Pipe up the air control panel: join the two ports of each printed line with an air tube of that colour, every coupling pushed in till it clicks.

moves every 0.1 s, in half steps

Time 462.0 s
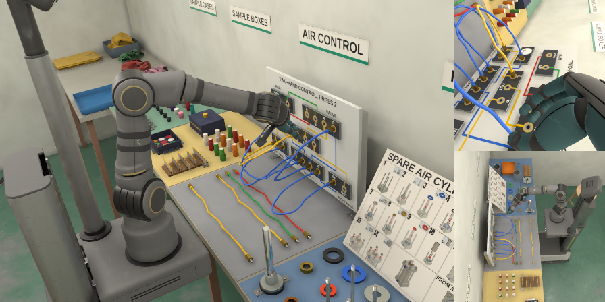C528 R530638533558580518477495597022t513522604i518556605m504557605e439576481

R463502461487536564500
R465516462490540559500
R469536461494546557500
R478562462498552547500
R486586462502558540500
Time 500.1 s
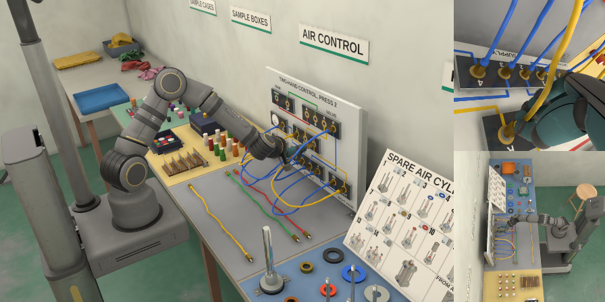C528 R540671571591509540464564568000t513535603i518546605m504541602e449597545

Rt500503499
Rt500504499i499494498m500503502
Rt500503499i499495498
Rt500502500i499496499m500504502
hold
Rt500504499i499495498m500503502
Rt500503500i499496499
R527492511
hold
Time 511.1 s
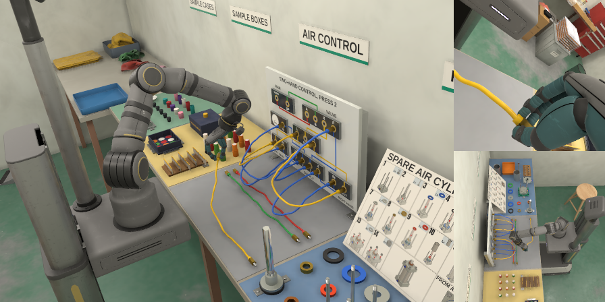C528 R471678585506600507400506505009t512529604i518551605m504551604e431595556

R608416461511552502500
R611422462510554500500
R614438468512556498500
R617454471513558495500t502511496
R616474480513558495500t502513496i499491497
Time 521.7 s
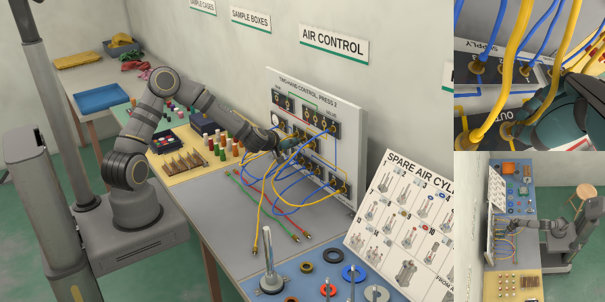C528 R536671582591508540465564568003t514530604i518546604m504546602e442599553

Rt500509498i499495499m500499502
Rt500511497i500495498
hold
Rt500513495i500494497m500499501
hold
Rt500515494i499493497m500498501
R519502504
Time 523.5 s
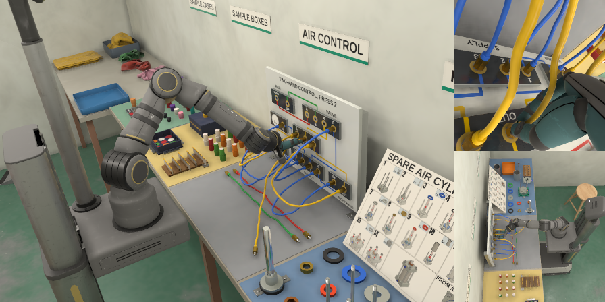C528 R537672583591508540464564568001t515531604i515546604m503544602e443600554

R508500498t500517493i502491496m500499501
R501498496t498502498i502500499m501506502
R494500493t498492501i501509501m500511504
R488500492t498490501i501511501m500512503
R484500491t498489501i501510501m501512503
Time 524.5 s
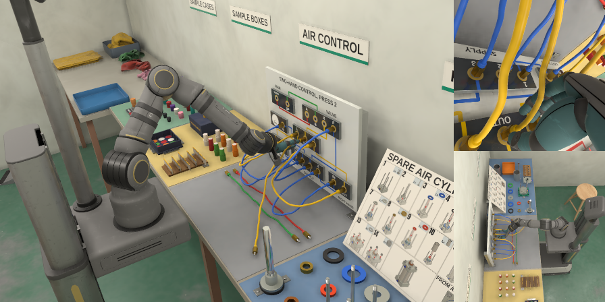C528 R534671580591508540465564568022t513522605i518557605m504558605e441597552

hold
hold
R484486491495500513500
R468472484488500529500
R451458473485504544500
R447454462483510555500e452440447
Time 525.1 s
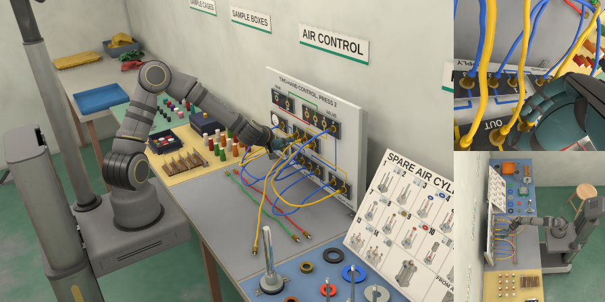C528 R528668578589524538455562565022t513522604i518557605m504557605e437592548

R452458455486520560500e456452454
R459466451491528563500e466466466
R467476450497536562500e477480478
R471482451500540559500
R475486450502544557500
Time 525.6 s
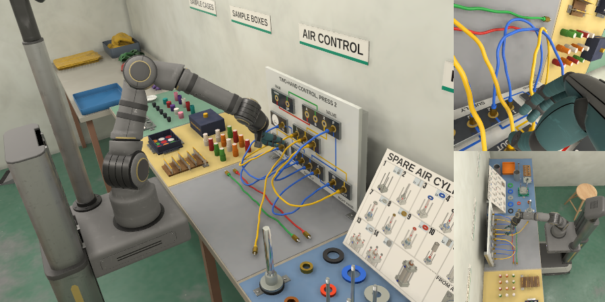C528 R520663568577561519447543573022t513522604i518557605m504557605e430585541

R478488452502544557500
R479490449502546557500
R481492451502544557500
R481492449503546554500
R481492449503546554500
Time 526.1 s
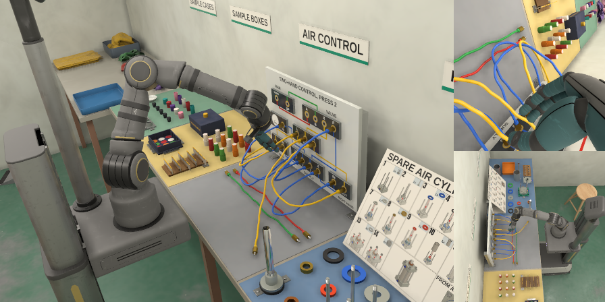C528 R515662557550587500460524588022t513522604i518557605m504557605e432585542

R483492450503544553500
R484492452502542551500
R487494460501536545500
R489494468501528535500
R494498479501518522500
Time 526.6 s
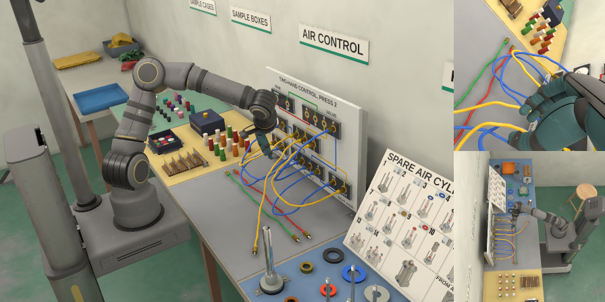C528 R511661548519598491478513597022t513522604i518557605m504557605e437588543

hold
hold
hold
hold
B500504500
B500516500
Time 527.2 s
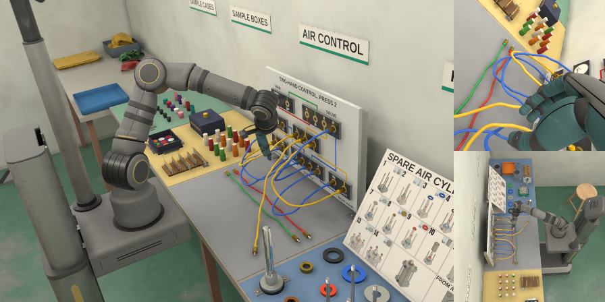C528 R510661548516598491481512597022t513522604i518557605m504557605e438588543

B500530500
B500536500
B499529500
hold
hold
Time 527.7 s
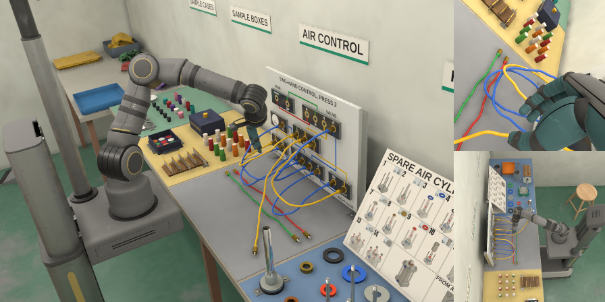C528 R504661560517598491480513597022t513522604i518557605m504557605e432588554

hold
hold
hold
hold
hold
R499506484502514502500
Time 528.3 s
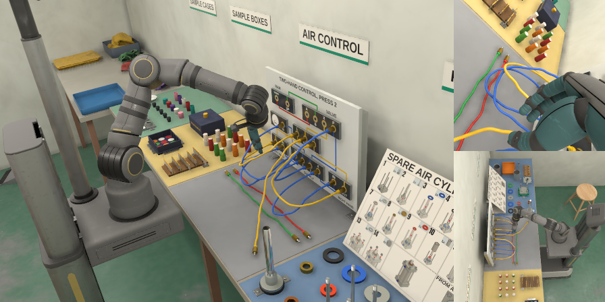C528 R504661559516598491480512597022t513522604i518557605m504557605e432588554

R493514467505528503500
R489522447508546507500
R486526435509556506500
R487528427512564508500
R486530425512568508500
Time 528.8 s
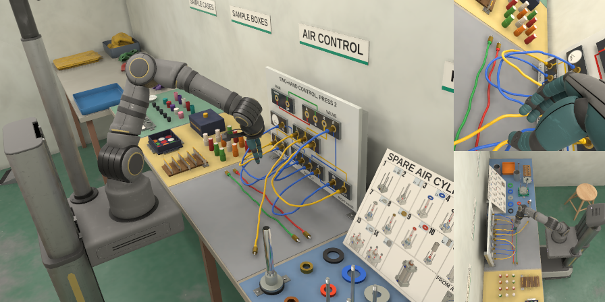C528 R502665549510599492509507599022t513522604i518557605m504557605e430586551

R486532423512568508500
R484534424512568508500
R483536422509568506500
R483536420509568506500e503498493
R481540420507568505500
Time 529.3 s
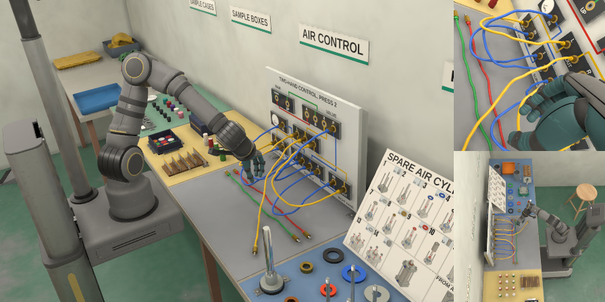C528 R499672534503600497554501584022t513522604i518557605m504557605e430584547

R481544420505568505500
R481550418503568504500
R480554416502568502500
R478556417500568500500
R479558419500568500500
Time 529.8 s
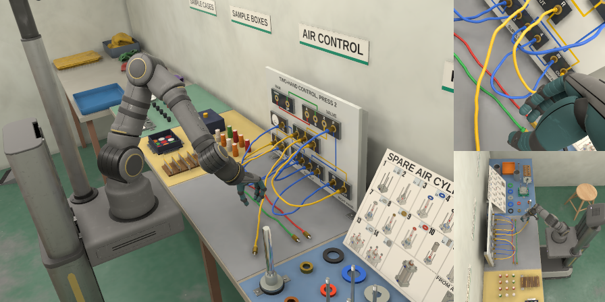C528 R495682517500600500587500549022t513522604i518557605m504557605e434586546

R477556421500566500500e538522504
R480554425500564500500e542526505
R482546434498554500500e540526506
R487536448498544500500e533522503
R491522467498528500500
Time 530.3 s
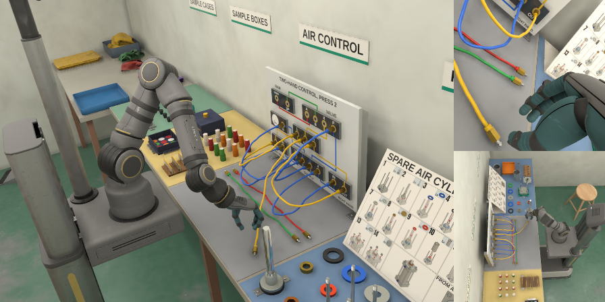C528 R491693503500600500600500509022t513522604i518557605m504557605e441590547

hold
R499504496500504500500
hold
hold
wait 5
R507520505502506502500
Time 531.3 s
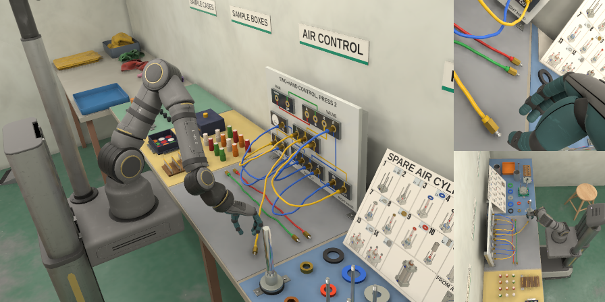C528 R490694501500600500600500503022t513522604i518557605m504557605e443591547

R514540509505512503500
R519560512505516505500
R519568514508518507500
R517572513505516505500e548558516
R513572512505514505500e546560517
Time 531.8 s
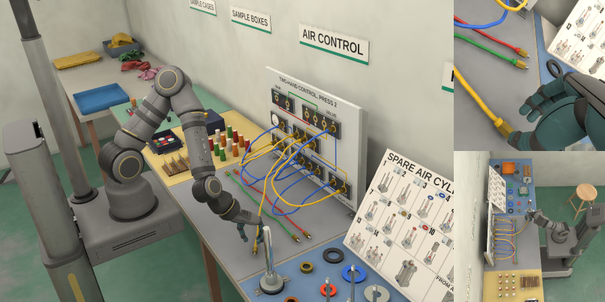C528 R493705503497600504600503493022t513522604i518557605m504557605e451599549

R508564509
R503550505
R500530502
R500514500
Rm499500501
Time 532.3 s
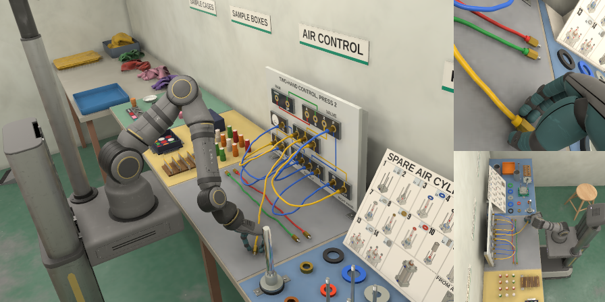C528 R494713504497600505599504490021t513522604i518556605m504556604e456606551

hold
hold
Rt500505500i500496500m500497501
R496508499
Rm500496501
Rt500505500i500495500m500496501
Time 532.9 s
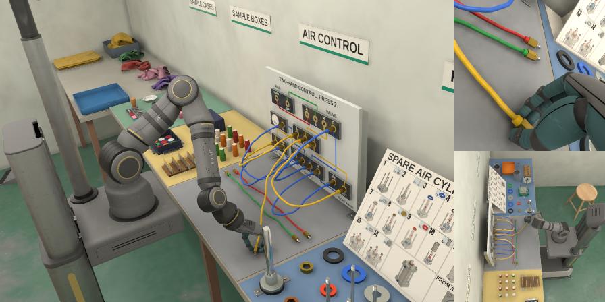C528 R495713504498600505599503490015t513526605i518554605m504555605e456607551

Ri500495500m500496500
Rt500501500m500495500
Rt500501500i500497499m500497500
Rt501508497i500492497m500499499
Rt501515495i499488496m500497499
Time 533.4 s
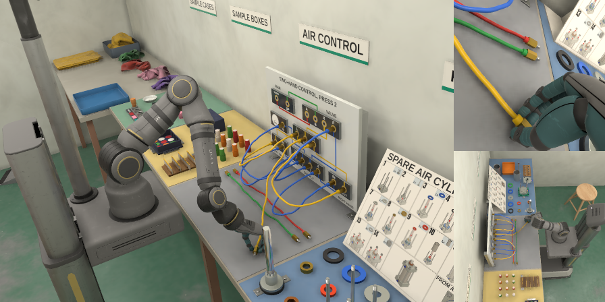C528 R495713504498600505599503490012t513528605i518553606m504553605e456607551

Rt502520492i499485495m500495498
Rt501517493i499485495
Rm500494498
Rt501515494
hold
hold
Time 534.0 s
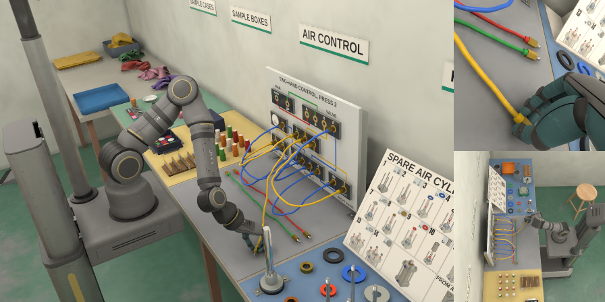C528 R495713504498600505599503490009t513532604i518553606m503553605e456607551

R496484501
R499458504498494502500
R512428518496478501500e450438494
R525410533493462497500t502517493e438430495
R534408546491448498500e436436495
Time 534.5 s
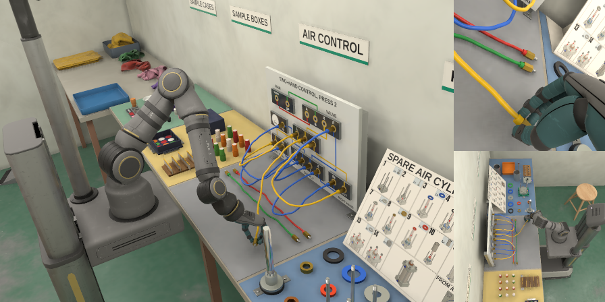C528 R495706506497600504600504496008t512530604i517551605m503552605e450599550

R540412553491442496500e441446492
R540418553491438496500e451458492
R540422555491438496500
R540424555491438496500
R540426555491438496500
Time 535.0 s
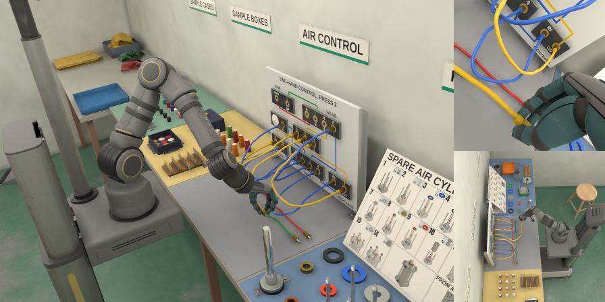C528 R503689516499600496593502536008t512530604i517551605m503552605e439589548

R540428553491438496500
R539430551491440496500
R534438546493448495500
R528450537493458497500
R517468523496474499500
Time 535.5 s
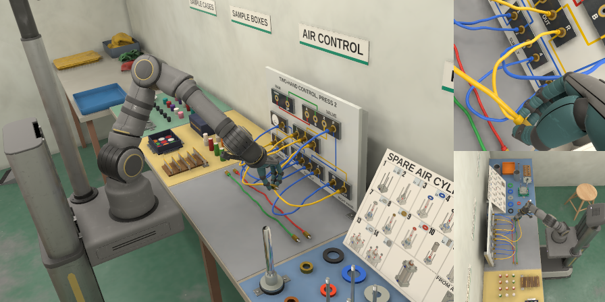C528 R511675526505599491571503570008t512530604i517551605m503552605e436587547

hold
hold
R502500500502500500500
R502500500
hold
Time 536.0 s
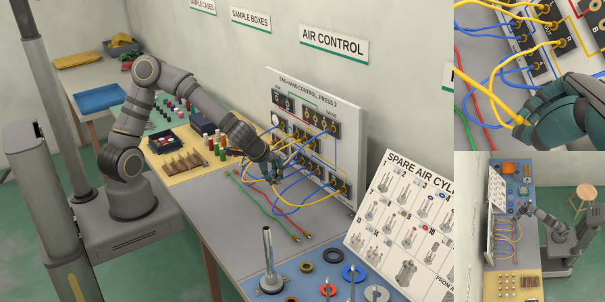C528 R512672528507599490565503576008t512530604i517551605m503552605e436587547

hold
R500500502
R498500502 B500499500
R499500504 B500498500
R497500507 B500496500
R496500509 B500495500
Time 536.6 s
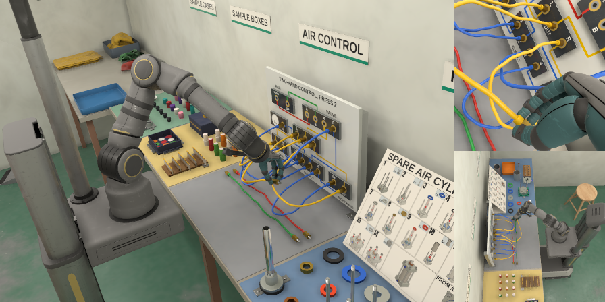C528 R512672528507599490565503576008t512530604i517551605m503552605e436587547

R495500513 B500493500
R493500516 B500492500
R492498518 B500491500
R490498519 B500490500
R488500523 B501489500
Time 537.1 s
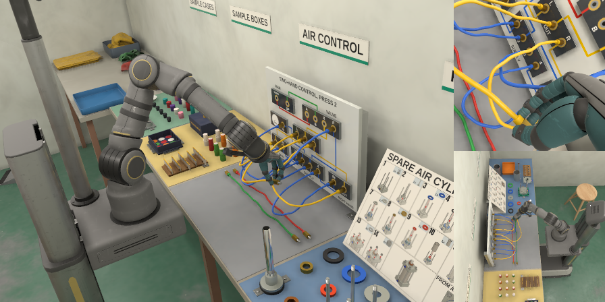C528 R512672528507599490565503576008t512530604i517551605m503552605e435586544

R487500525e479496508 B501488500
R487500527 B500487500
R486500530 B500486500
R484498530 B500485500
R482500532 B501484500
